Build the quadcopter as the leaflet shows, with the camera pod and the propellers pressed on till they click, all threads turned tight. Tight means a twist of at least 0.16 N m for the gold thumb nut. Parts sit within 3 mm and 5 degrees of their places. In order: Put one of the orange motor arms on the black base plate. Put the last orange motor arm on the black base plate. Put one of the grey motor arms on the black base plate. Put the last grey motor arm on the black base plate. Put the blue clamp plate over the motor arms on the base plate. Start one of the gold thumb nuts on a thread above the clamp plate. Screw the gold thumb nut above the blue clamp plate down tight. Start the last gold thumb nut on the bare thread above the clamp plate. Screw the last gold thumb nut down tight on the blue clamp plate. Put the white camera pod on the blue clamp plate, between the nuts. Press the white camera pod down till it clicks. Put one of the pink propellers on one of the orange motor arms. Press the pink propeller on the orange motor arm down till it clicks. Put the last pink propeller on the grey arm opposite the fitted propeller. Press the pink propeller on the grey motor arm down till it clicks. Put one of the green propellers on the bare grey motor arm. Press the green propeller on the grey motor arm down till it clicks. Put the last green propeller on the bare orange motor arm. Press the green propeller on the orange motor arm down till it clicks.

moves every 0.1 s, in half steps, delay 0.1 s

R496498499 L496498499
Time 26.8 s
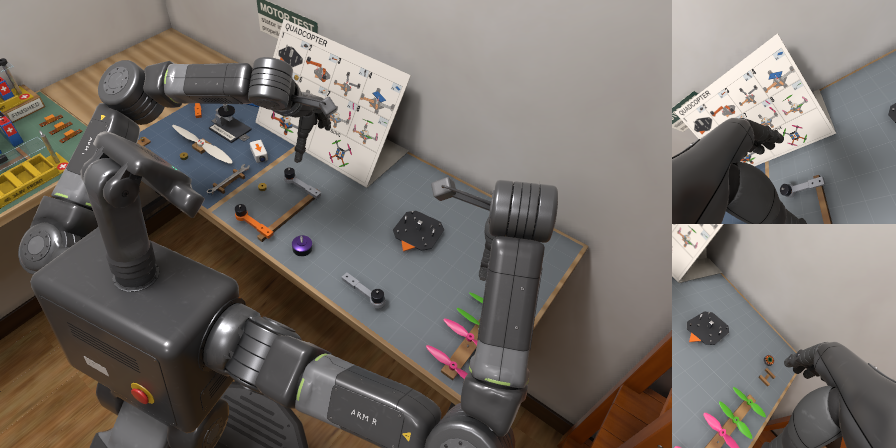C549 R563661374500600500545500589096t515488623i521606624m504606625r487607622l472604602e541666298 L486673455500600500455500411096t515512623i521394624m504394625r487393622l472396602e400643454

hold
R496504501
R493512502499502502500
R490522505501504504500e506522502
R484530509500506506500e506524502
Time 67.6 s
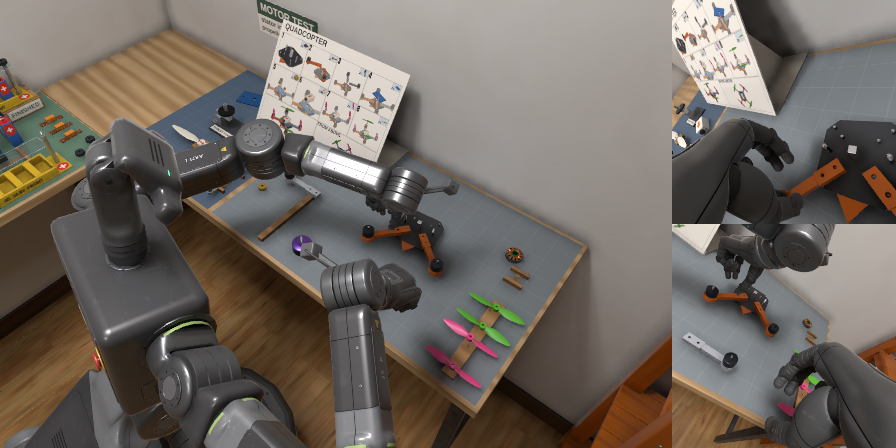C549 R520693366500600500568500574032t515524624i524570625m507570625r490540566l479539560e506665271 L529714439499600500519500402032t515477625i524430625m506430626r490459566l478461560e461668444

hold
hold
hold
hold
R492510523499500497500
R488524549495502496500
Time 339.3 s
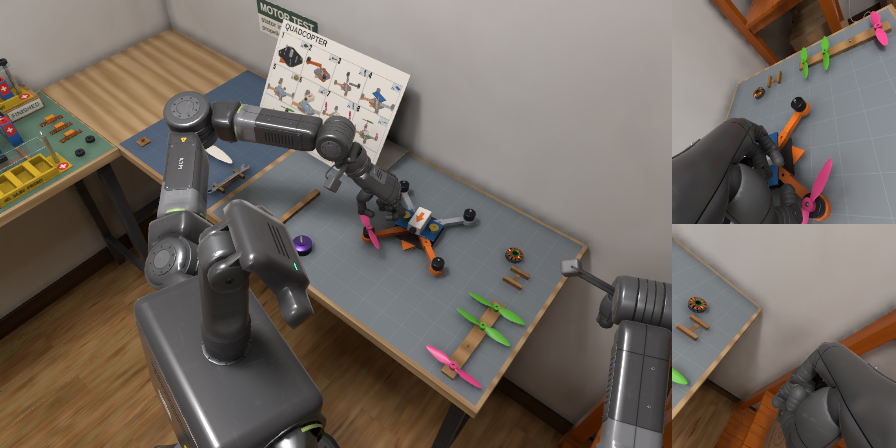C549 R615693360499600500563500577000t521544580i518548625m506543574r490540566l478539560e574670271 L525712431500600500402500520012t518472607i517434608m506457574r490460566l479461559e426662458

L547486387500458500500e588432477
L550486376500452500500
L551488374500450500500
L553492374498450499500e638430428
L553496374499450497500
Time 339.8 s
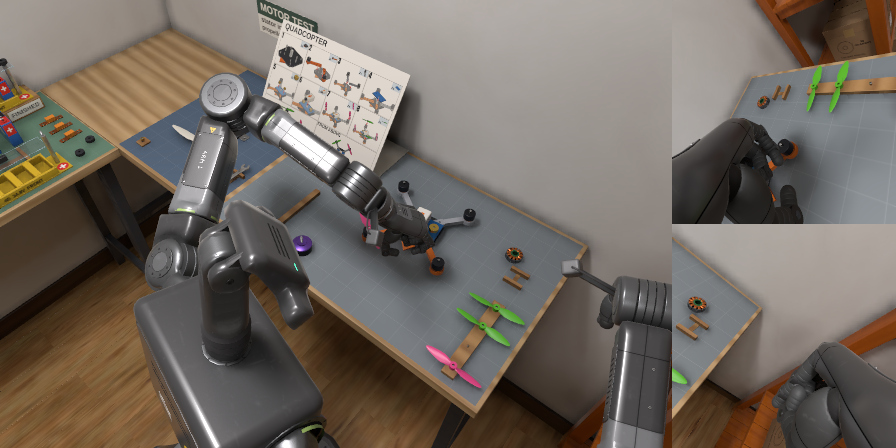C549 R616693360499600500563500577000t521544580i518548625m506543574r490540566l478539560e574670271 L537709401499600500402499481012t518473607i517434608m506457574r490460566l479461559e454644447

L550502376501450498500
L549508373500450500500e638466378
L550514376498450499500e628480366
L550518377499452497500
L544536388501456498500e610542381
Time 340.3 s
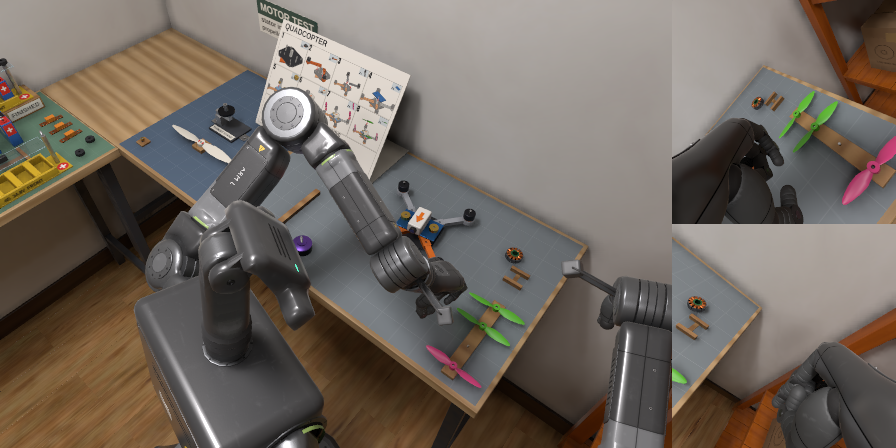C549 R616694360499600500563500577000t521544580i518548625m506543574r490540566l478539560e574670271 L551712370500600500418500442012t518473607i517434608m506457574r490460566l479461559e487636417

L537552403500462500500e600580409
L521562437498474499500e576592450
L510554472e544574483
L500534494e521548501
L496514501500500500500e508520501
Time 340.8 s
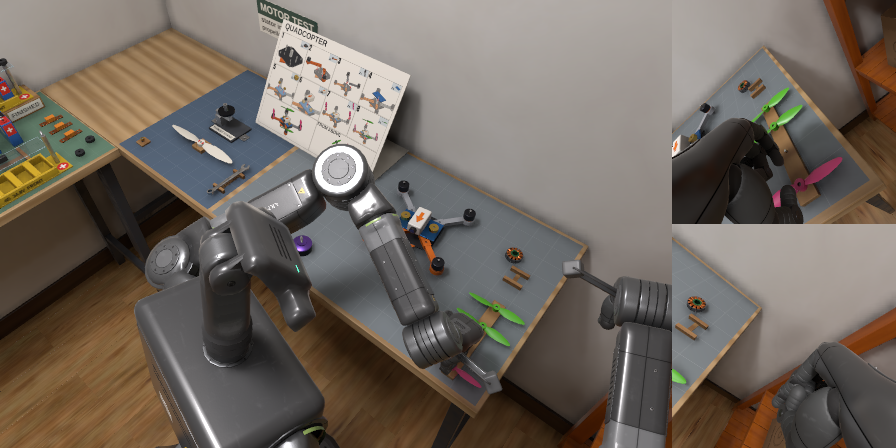C549 R616694360499600500563500577000t521544580i518548625m506543574r490540566l478539560e574669271 L557724356500600500431500428012t518473607i517434608m506457574r490460566l479461559e502651405

L496500501
hold
hold
L497518501e506526506
L495536503500502500500e512550515
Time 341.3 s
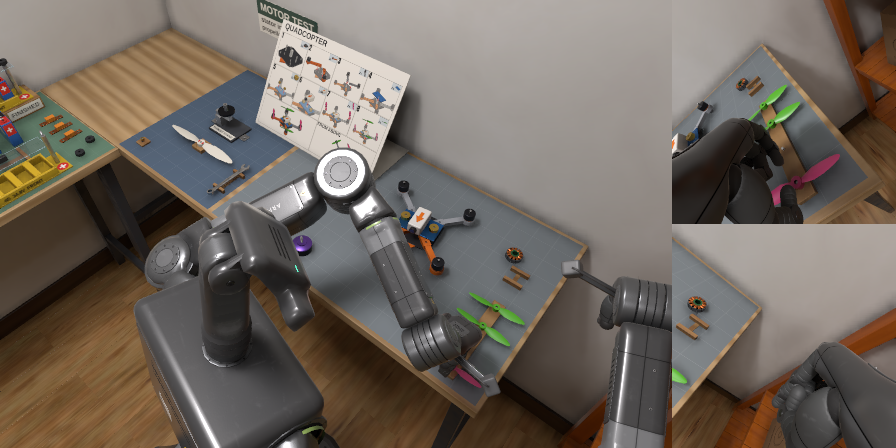C549 R616693360499600500563500577000t521544580i518548625m506543574r490540566l478539560e574670271 L556725356500600500431500428012t518473607i517434608m506457574r490460566l479461559e503654405

L495546503e515560513
L496538501e511556510
L496526501e509542505
hold
Li500499500
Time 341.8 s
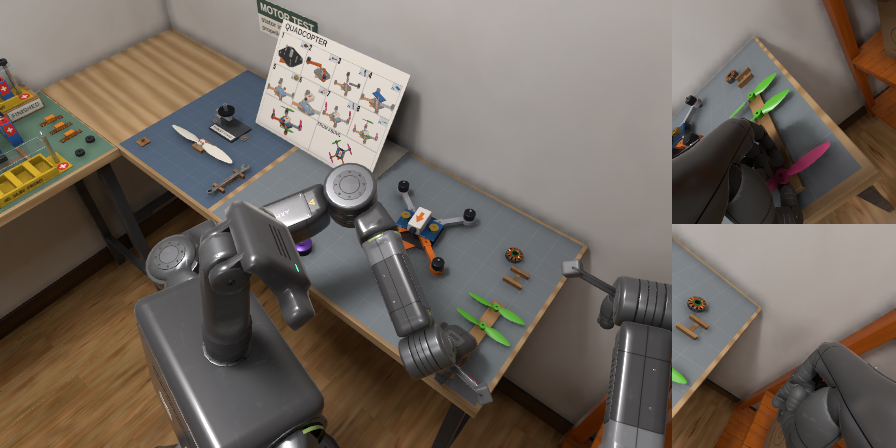C549 R616694360499600500563500577000t521544580i518548625m506543574r490540566l478539560e574670271 L556734356500600500430500428012t518473607i518434608m506457574r490460566l479461559e505666408

Lt500497500i500503500
Lt500495500i500505500
hold
Lt500497500i501505501
Lt500498500i501505501
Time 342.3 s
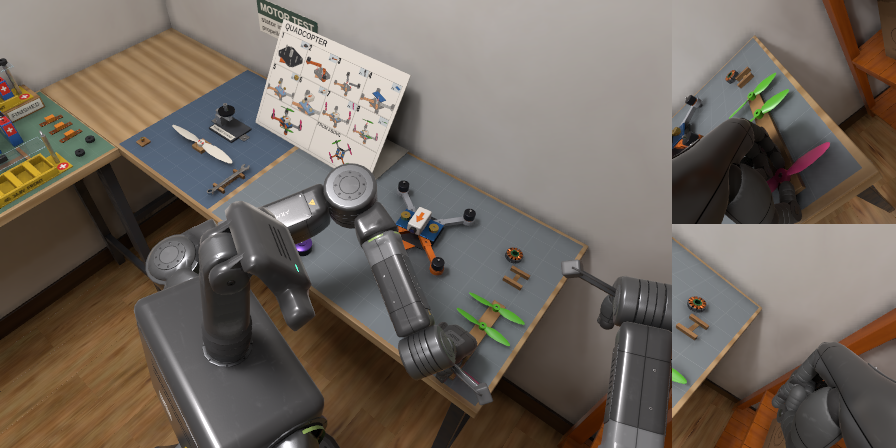C549 R616694360499600500563500577000t521544580i518548625m506543574r490540566l478539560e574670271 L556734356500600500430500428005t518468607i518439608m506457574r490460566l479461559e505666408

Lt500498500i501505500
Lt500501499i500501499
Lt500499498i500502498m500500498r500500499l500500499
Lt500497498i500503498m500500497r500500497l500500497
L496494499m500500497l501500497
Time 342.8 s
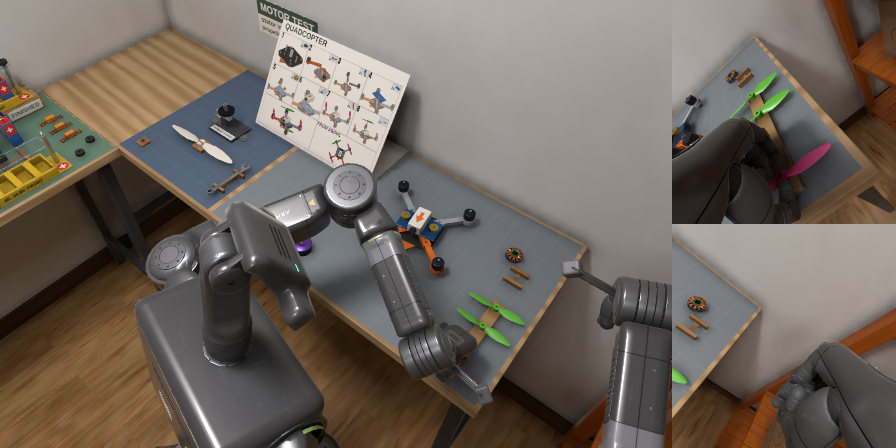C549 R616694360499600500563500577000t521544580i518548625m506543574r490540566l478539560e574670271 L556734356500600500430500428004t517468606i518441607m506457573r490460565l479461559e505666408

L496486501t501496499i501505499m500500497r500500497e501510504
L496480501m500500497r500500497l501499497e500512506
L496476501i501506498m500500497e500514506
L498466499t500497499m500500497r500500497l500500498e501512504
L498460499m500500497r499500497l500500498
